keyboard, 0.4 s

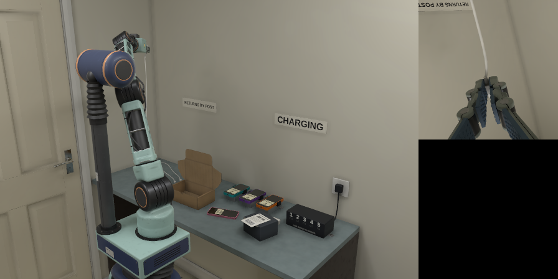R -313 116 1922, 17 18 97, -98 0 18, 7. Base. Camera 938, 0 29 96, 100 1 0

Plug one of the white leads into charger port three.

> x6
